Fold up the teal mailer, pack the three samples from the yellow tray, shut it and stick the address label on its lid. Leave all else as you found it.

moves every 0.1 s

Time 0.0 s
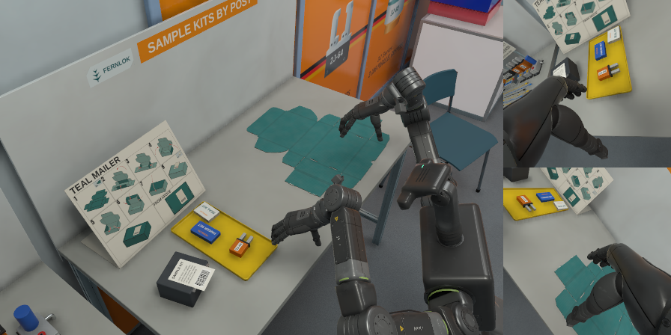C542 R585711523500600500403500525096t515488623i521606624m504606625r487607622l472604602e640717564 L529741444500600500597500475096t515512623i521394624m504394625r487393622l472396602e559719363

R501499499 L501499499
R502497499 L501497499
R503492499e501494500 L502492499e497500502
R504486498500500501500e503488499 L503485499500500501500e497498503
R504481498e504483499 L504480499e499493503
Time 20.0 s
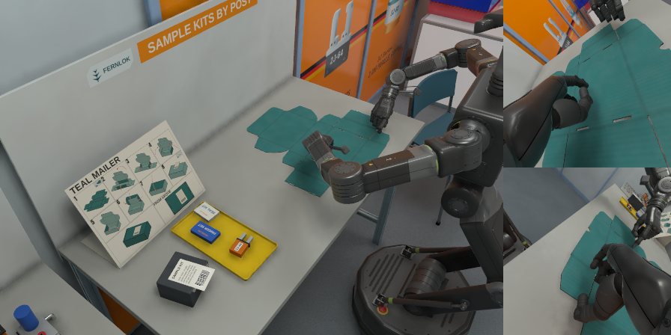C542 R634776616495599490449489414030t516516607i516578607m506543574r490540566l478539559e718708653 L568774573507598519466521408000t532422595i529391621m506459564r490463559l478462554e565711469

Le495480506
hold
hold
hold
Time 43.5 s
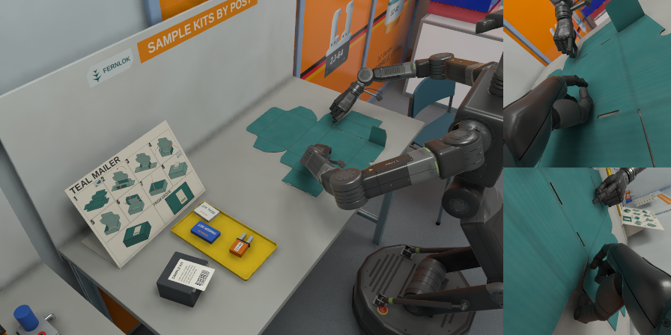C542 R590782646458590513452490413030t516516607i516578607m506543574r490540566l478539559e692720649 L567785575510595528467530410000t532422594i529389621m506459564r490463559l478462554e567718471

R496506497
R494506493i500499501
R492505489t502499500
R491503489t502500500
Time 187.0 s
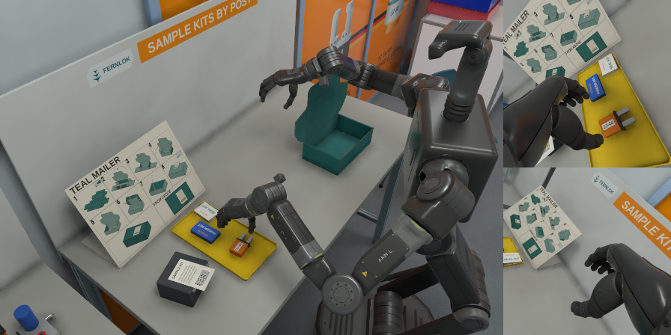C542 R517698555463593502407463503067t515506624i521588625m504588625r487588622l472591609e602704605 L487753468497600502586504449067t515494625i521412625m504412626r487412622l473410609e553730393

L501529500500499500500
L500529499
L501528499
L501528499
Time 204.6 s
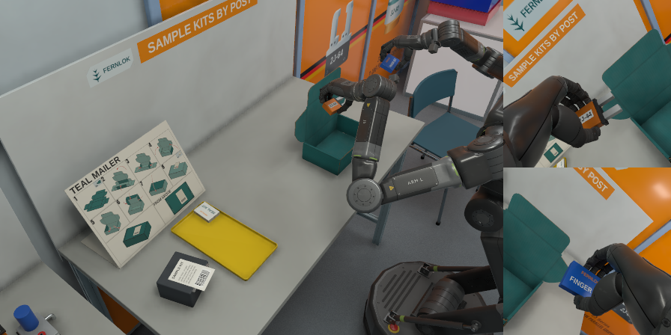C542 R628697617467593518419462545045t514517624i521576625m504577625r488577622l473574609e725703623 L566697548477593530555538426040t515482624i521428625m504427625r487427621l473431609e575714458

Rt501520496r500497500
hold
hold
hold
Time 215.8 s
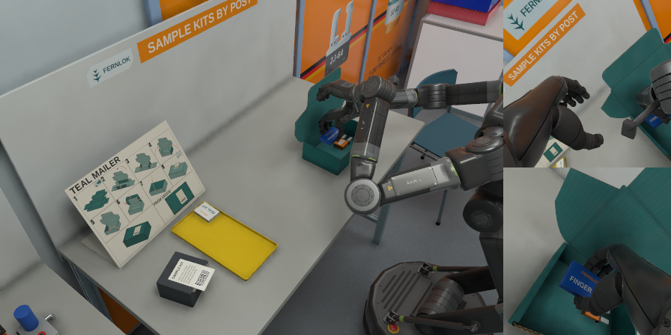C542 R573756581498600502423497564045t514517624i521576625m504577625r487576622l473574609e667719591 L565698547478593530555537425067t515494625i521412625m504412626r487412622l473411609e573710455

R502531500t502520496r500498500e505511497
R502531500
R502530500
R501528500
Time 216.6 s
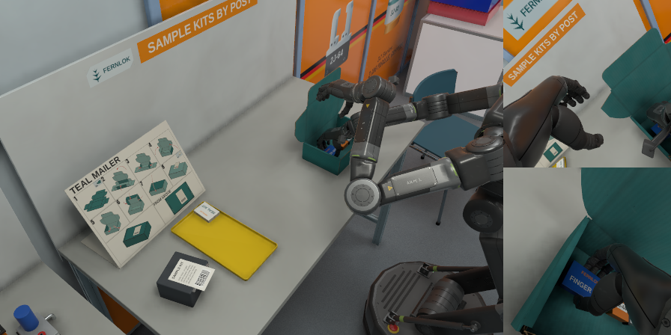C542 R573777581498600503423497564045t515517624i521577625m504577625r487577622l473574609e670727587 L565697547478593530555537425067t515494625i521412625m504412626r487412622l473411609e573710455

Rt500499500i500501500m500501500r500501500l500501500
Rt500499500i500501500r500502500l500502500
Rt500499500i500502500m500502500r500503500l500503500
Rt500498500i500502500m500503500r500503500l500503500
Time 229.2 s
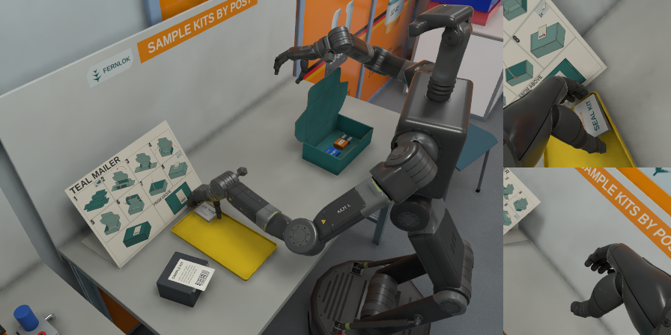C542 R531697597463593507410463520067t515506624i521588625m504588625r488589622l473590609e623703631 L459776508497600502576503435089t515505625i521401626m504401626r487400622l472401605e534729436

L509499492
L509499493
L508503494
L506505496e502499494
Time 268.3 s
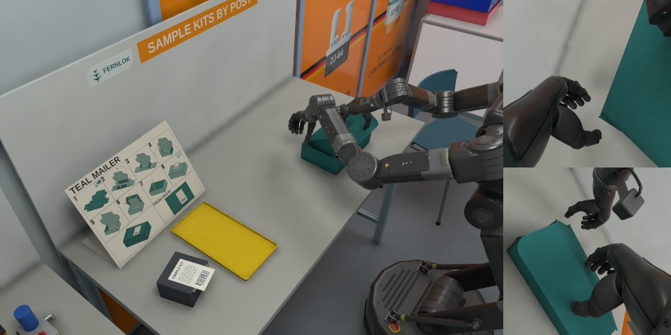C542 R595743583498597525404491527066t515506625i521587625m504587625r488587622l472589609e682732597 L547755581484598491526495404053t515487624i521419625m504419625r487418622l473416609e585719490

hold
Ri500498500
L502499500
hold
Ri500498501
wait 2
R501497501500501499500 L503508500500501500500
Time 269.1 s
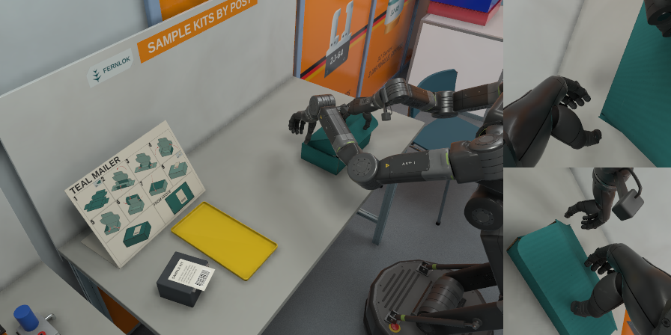C542 R595743583499597525404492527066t515506625i521587626m504587625r488587622l472589609e682732597 L547755582484598491526496404053t515487624i521419625m504419625r487418622l473416609e585719490

R501496503501502499500i500499500r500499500l500499500 L504518501
R501496503501502503500t500505500i500498500m500499500r500495500l500495500 L504524501500502500500
R501499502502500508500t500508500i500497500m500498500l500496500 L504520501500502500500
R502502502502498513500m500497500r500500499l499500499 L507513498
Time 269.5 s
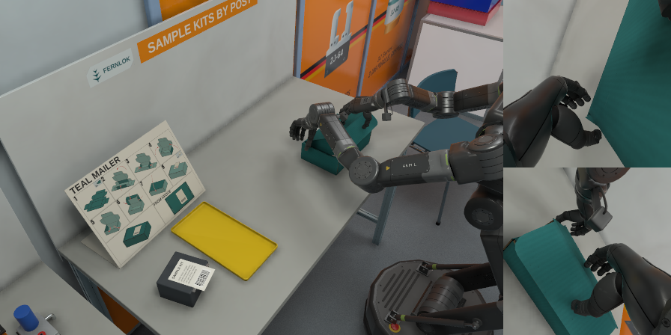C542 R594743584493596527405485528061t515509625i521584626m504586625r488583622l473581611e683733597 L548764582484598491524495403053t515487624i521419625m504419625r487418622l473416609e587722490

R502504502503497515500t500509500i500496500m500497500r500502500l499505498 L510504495
R501505501504497514500t500509500i500496500m500496500l499506498 L507499495
R500506501505497513500t500510499i500494500m500496500r500499500l499504498
R498506502505497512500t500506500i500496500m500496500r500491500l499496498
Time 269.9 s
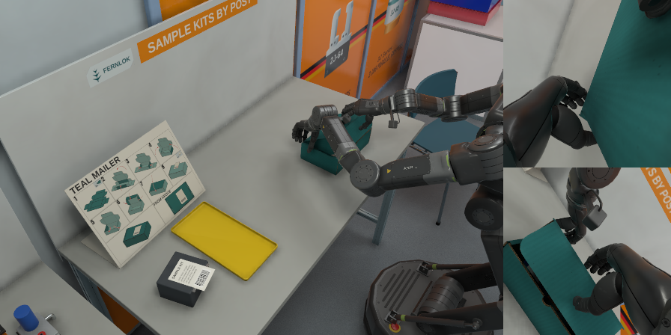C542 R594744585474591533409466523051t515515624i521581626m504581625r488585622l473583611e692738598 L550764580484598491524495403053t515487624i521419625m504419625r487418622l473416609e587724487

R497507503506497511500t500504500m500498500r500493500l499498500 L501499500
R497508503507496511500t501500500i500501500m500501500r500500501l500499500
R498507503507496511500t501500500i501500500m500501500r500505500l501501501
R499507502506496509500i500501500r500504500l501498501
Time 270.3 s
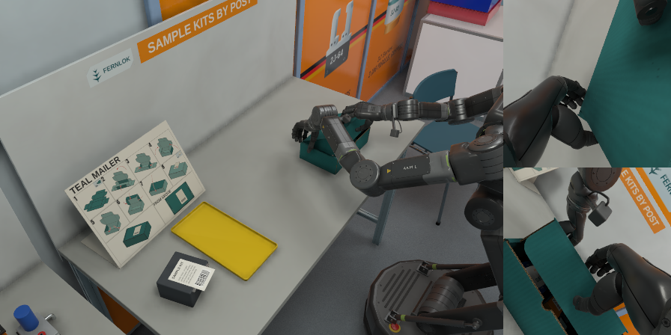C542 R592747586460583540414451514051t515515624i521581626m504581625r488583622l473582611e699741598 L550764580484598491524495403054t515487624i521418625m504419625r487418622l473416609e587724488

R500507502505496509500i500499500r500500499l501498500
R502511501504496510500r500498500l500498500 L501499500
R504516499504495511500t499500500i500499500l499501500
R506518498503496510500t499500500l500497500 Li500502501
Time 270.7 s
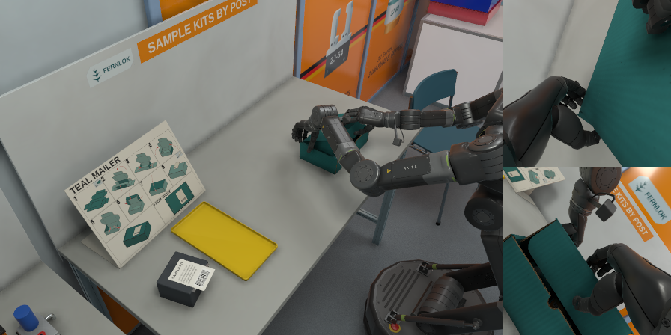C542 R593751586447574542420440506052t516514625i521581626m504581625r488581622l473580611e707745597 L550764580484598491524495403054t515487624i521418625m504419625r487418622l473416609e587724488

R506516498501498507500t499499500i500502500m500502500r500502500l500498500
R505510497498502498500t499498500
R504504496496505489500e487496501 Li501502500
R504500495495506484500e477492502
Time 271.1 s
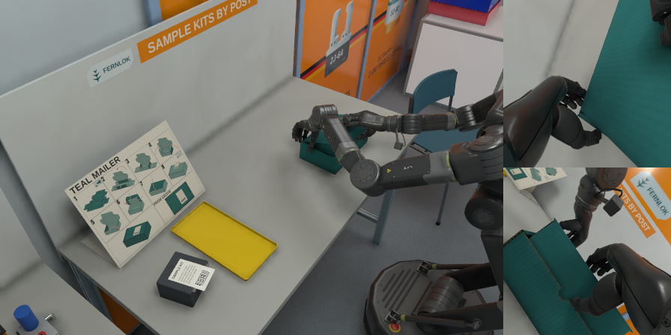C542 R595754585452578541418444511057t515512625i521585626m504583625r488583622l474577611e709747595 L550764580484598491524495403053t515487624i521419626m504419625r487418622l473416609e587724488

R504502494495506483500t499500500i500497500r500499500e476493499
R505506494496505484500t500501500m500499500
R505510495498503485500i501500500m500499500r500498500l499508498 Li500501499
R503512496500501487500t500506500i500498500r500496500l499503498
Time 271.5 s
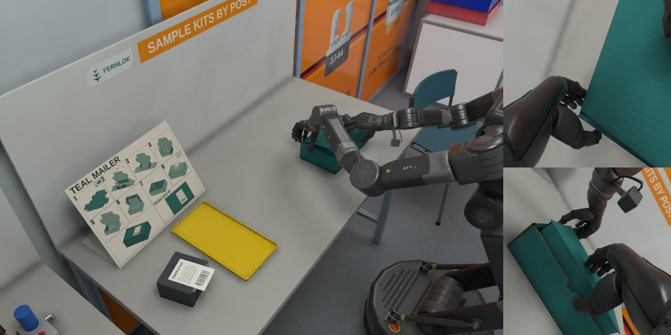C542 R597758583473588538409464519056t515513625i521586626m504582625r488582622l473581611e701745595 L550764580484598491524495403053t515487624i521420625m504419625r487418622l473416609e587724488

R501512497501500489500t501508499i500496500m500498500l499502498
R500511498501500489500t501508499i500495500r500499500l500501499
R500510499501500489500t500507499i501493500m500497500r500501500
R500505500500500493500t499494501m500499500
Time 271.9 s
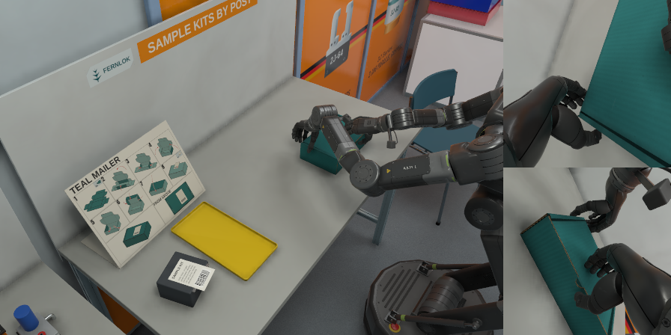C542 R597762582486591539404477519045t516522624i520584625m504580625r488580622l473583609e696743594 L550764580484598491524495403053t515487624i521419625m504419625r487418622l473416609e587724488

Rt499492501i501494500 Li500500501
hold
Ri502493500
Ri502492500
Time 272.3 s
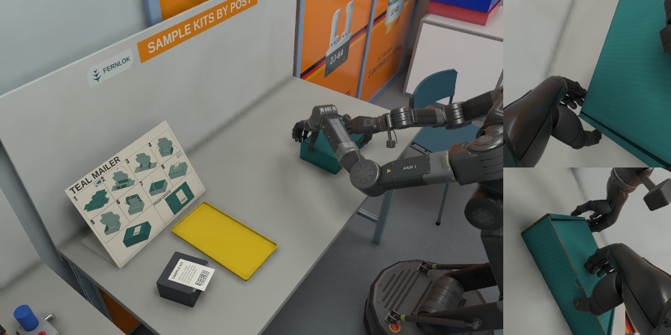C542 R597762582486591539404477519053t515514625i520584625m504580625r488580622l473583609e695743594 L550764580484598491524495403053t515487624i521419626m504419625r487418622l473416609e587724488

R504492500t500505500i501494500m500495500r500495500l500495500 L498488499t500494500i500506499m500506500r500506500l500505500
R507471500i501495500 L493467499t500489500i500511499m500511500r500511500l500510500
R511452506499501500500i500496500m500495500r500495500l500495500 L494451493503499500500t501489499i500505499m500503499r500506500l500506500
R516447516497503503500t500505500i500495500m500495500r500495500l499495500e499484518 L502446485507495501500t502474494i499512498m500506498r500506500l500506500
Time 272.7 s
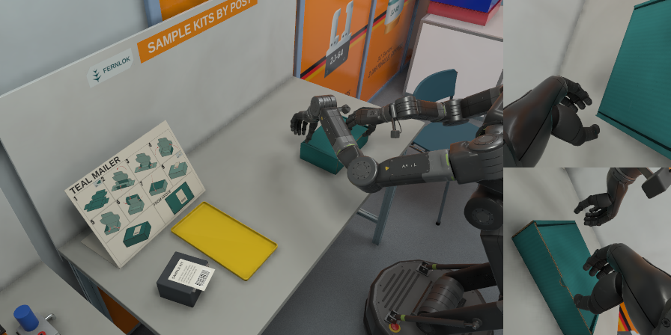C542 R600749584486592538405478520043t515518625i521578625m504575625r488575622l473578609e693741596 L548751579484599494525498403035t515477624i521427625m504426625r487426622l473424609e584720487

R520451525495504505500t500505500m500495500r500495500l499495500 L510451475509492501500t500501500i500501500m500502500l500501500
R521453530493504506500i500495500m500495500r500495500l500495500 L515451472510491501500t500499500i500502500m500501500r500503500l500503500e492499465
R521455531493504506500t500505500i500495500m500495500r500495500l500495500 L517454471510491501500t501489497i500508499m500505500
R520454532493505506500t500505500i500495500m500495500r500495500l500495500 L518454471511491501500t500503501i500498501m500499501
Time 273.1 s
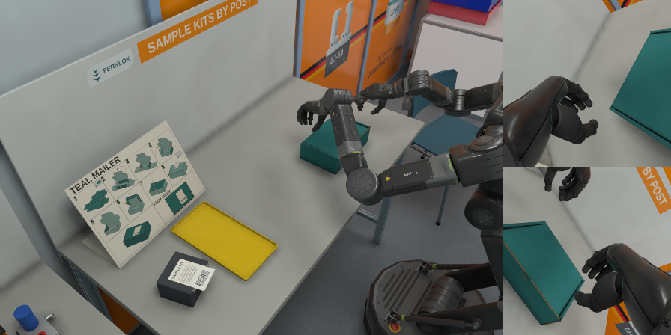C542 R608731595480593530408471527031t515524625i521571625m504568625r488569622l472571609e698735604 L553732568482598506537513408018t516466622i521434624m504430624r487429622l473427609e581720474

R520454532493505506500t500505500i500495500m500495500r500495500l500495500 L518454471511491501500t500492499i500504500m500503500
R521455532493504506500t500505500i500495500m500495500r500495500l500495500 L517454470511491500500t499512503i500495501m500500501
R521455532494504506500t500506500i500495500m500495500r500495500l500495500 L517454470511490500500
R521455531494505506500t500505500i500495500m500495500r500494500l500495500 L518455470511490500500
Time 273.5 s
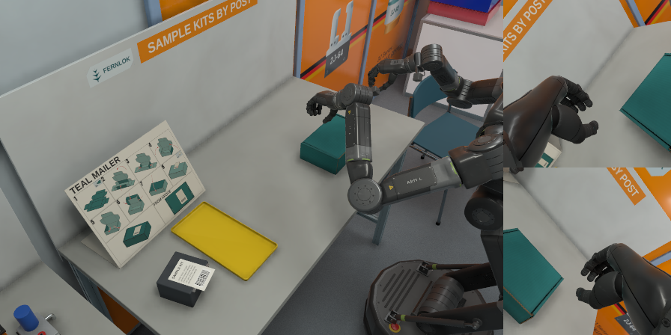C542 R617713607473593523413466536019t515530625i521565625m504562625r488563622l472565609e703729611 L559713556480596520548527417028t515474624i521431625m504430626r487429622l473427609e579719463

R521454531493505506500t500506500i500495500m500495500r500494500l500495500 L518454470510491501500
R521456530493504505500t500506500i500495500m500495500r500494500l500495500 L517455471510491501500
R516465525495503504500t500506500i500495500m500495500r500494500l500495500 L514464477508493501500
R509481513t500506500i500494500m500495500r500494500l500495500 L508481488504496500500
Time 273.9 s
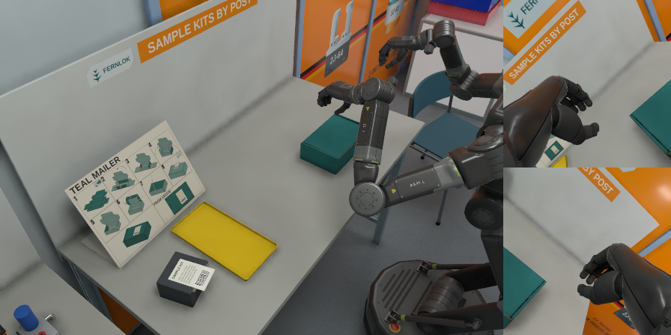C542 R624697617467593517417463543006t515537625i521559626m504556626r488555622l472559609e706722616 L565698546477593530556538427030t515476624i521430625m504430626r487429622l473427609e578716458

Rt500506500i500494500m500495500r500494500l500495500 L502494497
Rt500506500i500494500m500495500l500495500
Ri500494500 L500499500500500500500
Rt501512496i500494498m500497499
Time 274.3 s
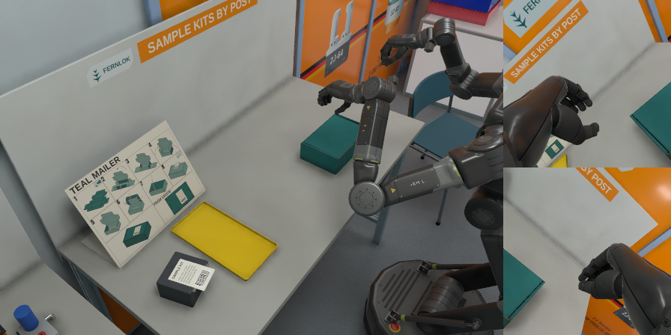C542 R624697618468593517417463543000t515542625i521553626m504551626r488551622l472554609e706722617 L565697546477593530557538427030t515476624i521430625m504430626r487429622l473427609e577716458

Rt502520491i499489495m500495497
Rt502516493i499491496
R501499498t502518492i499489495m501495497 L502498499
Rt502511496i499492497m501497499
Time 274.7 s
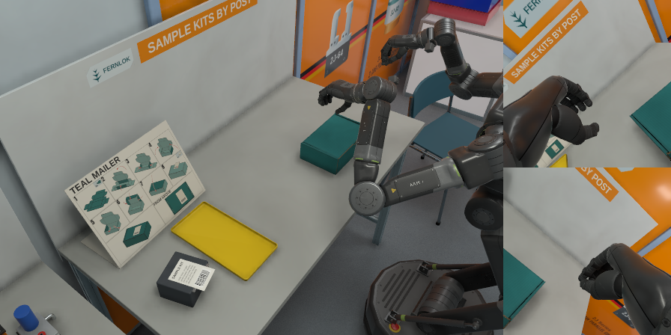C542 R624697617468593517418463543000t515546623i522553626m504550625r488550622l472553609e706722617 L565697546477593530557538427030t515476624i521430625m504430626r487429622l473427609e577716458

R501499499t500502499i500497499m500499500
Rt500501499i500498499
Rm500499500
hold
B504504505
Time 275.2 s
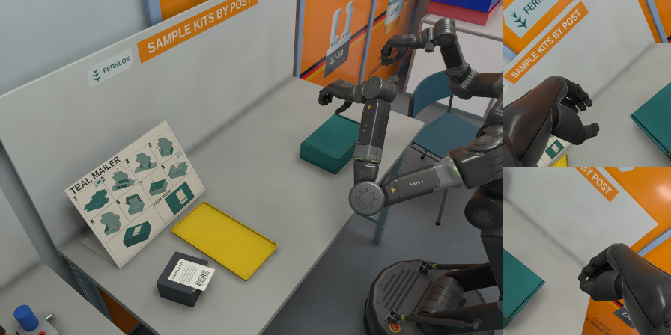C542 R624697617468593517418463543000t515544624i522553625m504550625r488550622l472553609e706722617 L565697546477593530557538427030t515476624i521430625m504430626r487429622l473427609e577715458

B510511514
Rm500499499 B517519524
B524527534
L494502497 B531534543
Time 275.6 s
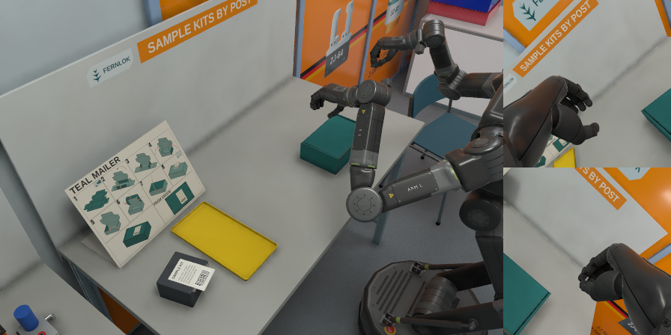C542 R609697612466593515415463538000t515544624i522553625m504550625r488550622l472553609e690722616 L555696537475593528561538431030t515476624i521430625m504430626r487429622l473427609e571716449

B536540550
B541546556
B543549560
B545552564
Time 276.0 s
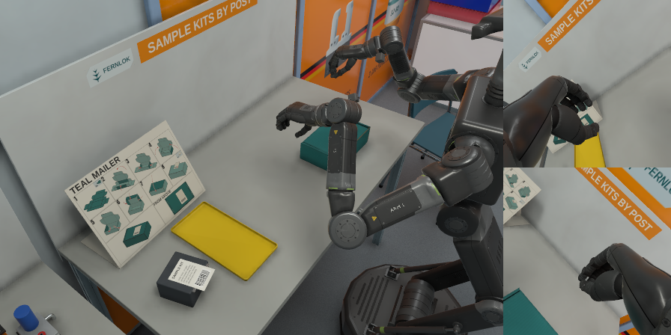C542 R568697594465593510410463524000t515544624i522553625m504550625r488550622l472553609e648722610 L525697511471593524572538441030t515476624i521430625m504430626r487429622l473427609e557716427

B546554566
B545553565
B544552564
B542548560
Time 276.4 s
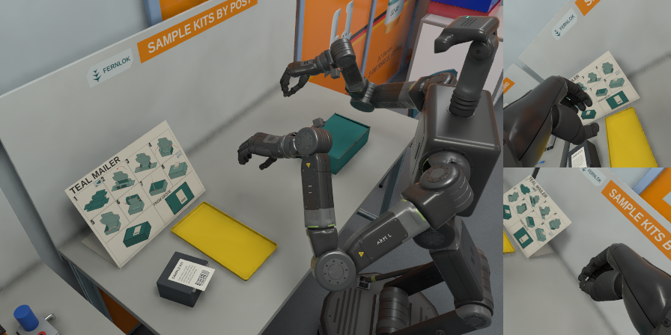C542 R524697563464593503407463507000t515544624i522553625m504550625r488550622l472553609e600722595 L498697474467593518581537456030t515476624i521430625m504430626r487429622l473427609e545716398

B539544555
B534539548
B530533541
Ri499497499 B523525532
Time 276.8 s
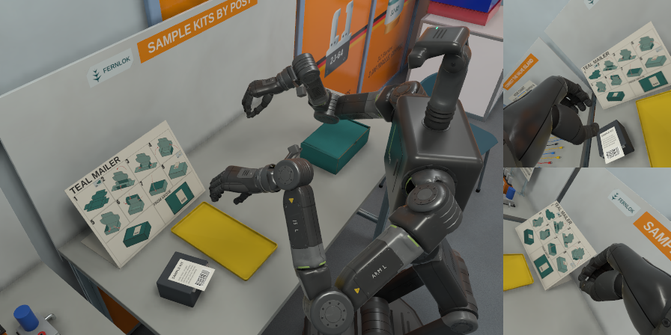C542 R495697534464593498407464493000t515544624i522553625m504550625r488550622l472553609e566722577 L482697442465593514587538468030t515476624i521430625m504430626r487429622l473427609e540715374

B516518523
B508510512
hold
hold
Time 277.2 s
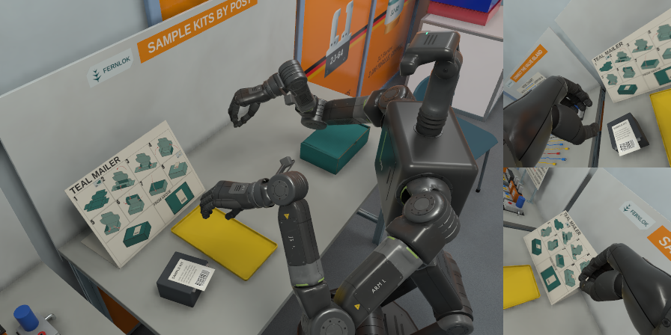C542 R488697524464593496408463489000t515544624i521553625m504550625r488550622l472553609e556722571 L479697432464593512588538472031t515476624i521430625m504430626r487429622l473427609e539715367

hold
hold
hold
hold
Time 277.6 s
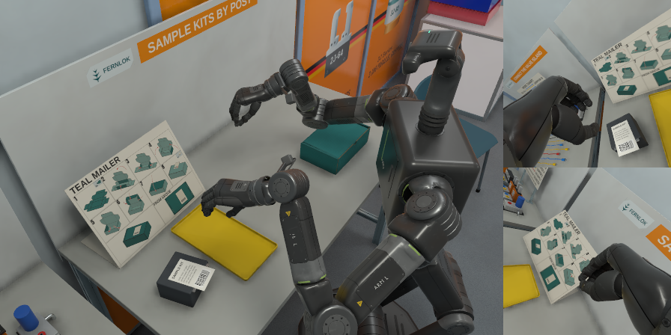C542 R488697525463593496408463489000t515544624i521553625m504550625r488550622l472553609e556722571 L479697433464593512588538472031t515476624i521430625m504430626r487429622l473427609e539716367

hold
hold
hold
hold
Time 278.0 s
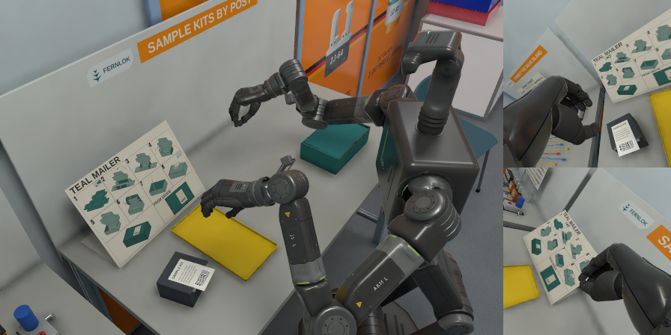C542 R488697525463593496408463489000t515544624i521553625m504550625r488550622l472553609e556722570 L479697433464593512588538472031t515476624i521430625m504430626r487429622l473427609e539716367

L502518496501500503500
L502536492502500506500
L504544490503501511500
L505540490505501516500
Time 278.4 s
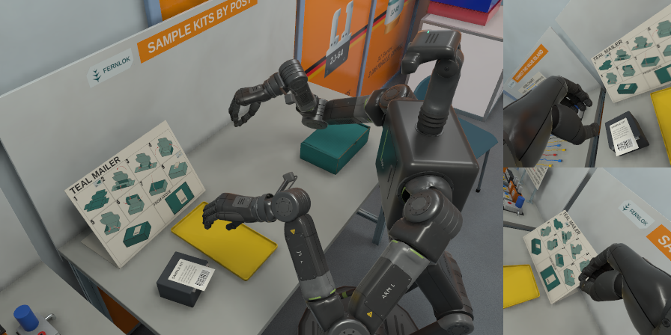C542 R488697525463593496408463489000t515544624i521553625m504550625r488550622l472553609e556722571 L479708430457589514585545472031t515476624i521430625m504430626r487429622l473427609e550724361

L505538491505501518500
L505537492505501518500
L504538493505501519500
L504538493506501519500
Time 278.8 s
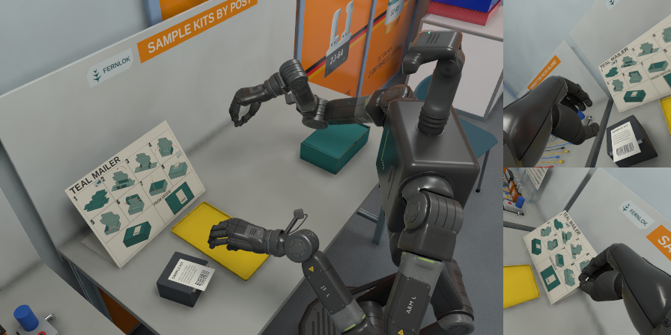C542 R488697525463593496408463489000t515544624i521553625m504550625r488550622l472553609e556722571 L479723427437574522570567476031t515476624i521430625m504430626r487429622l473427609e574737356

L503538492506501519500
L503538492505501518500
L503541492505501517500
L503539492504501515500
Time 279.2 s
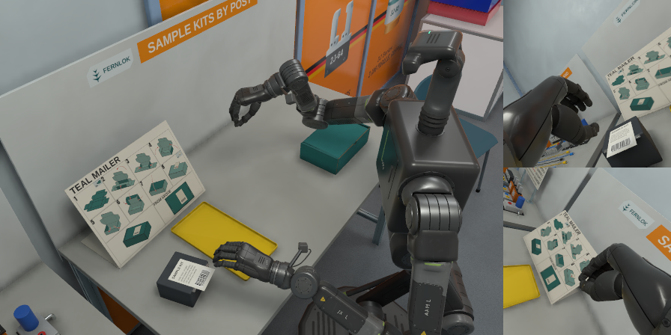C542 R488697525463593496408463489000t515544624i521553625m504550625r488550622l472553609e556722571 L480738424421554529551584482031t515476624i521430625m504430626r487429622l473427609e595751366

L502526495502500509500
hold
hold
hold
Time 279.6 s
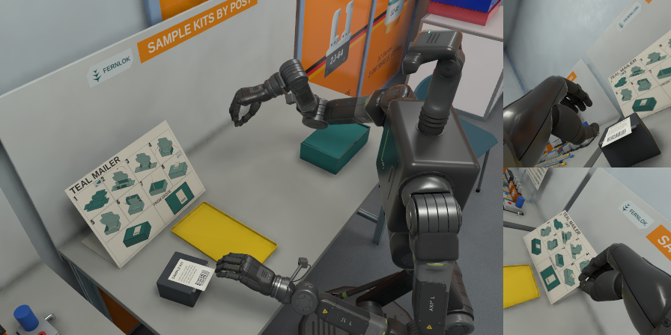C542 R488697525463593496408463489000t515544624i521553625m504550625r488550622l472553609e556722570 L480745422417547530544588483031t515476624i521430625m504430626r487429622l473427609e601755374

hold
hold
L499500500
hold
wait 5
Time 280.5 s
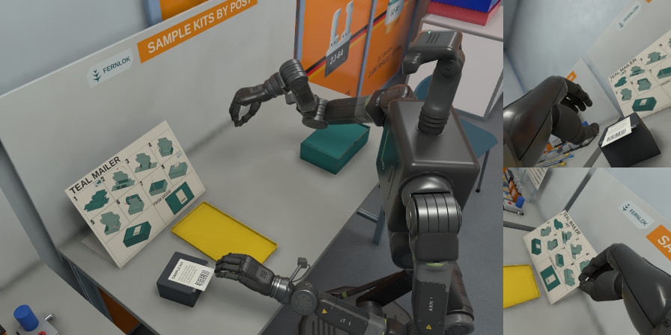C542 R488697525463593496408463489000t515544624i521553625m504550625r488550622l472553609e556722570 L480745422417547530544588483031t515476624i521430625m504430626r487429622l473427609e601755374

Le499498496
hold
Le498497494
hold
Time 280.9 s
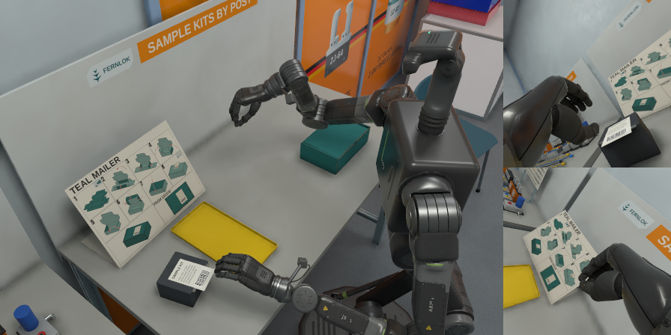C542 R488697525463593496408463489000t515544624i521553625m504550625r488550622l472553609e556722570 L480745422417547530544588483031t515476624i521430625m504430626r487429622l473427609e600754372

Le498496493
Le497495492
Le496494489
Le495492487
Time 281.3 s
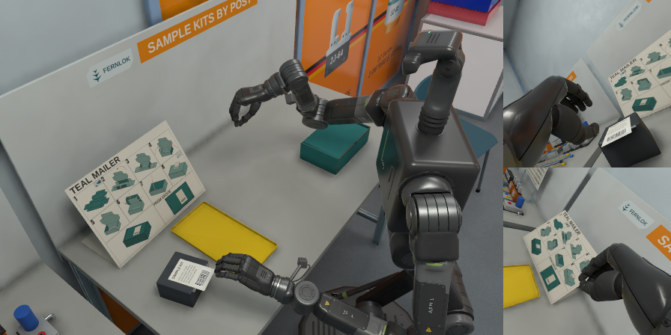C542 R488697525463593496408463489000t515544624i521553625m504550625r488550622l472553609e556722570 L480745422417547530544588483031t515476624i521430625m504430626r487429622l473427609e599753369

Le493488482
L500499500e489482475
Le485477469
Le480471466
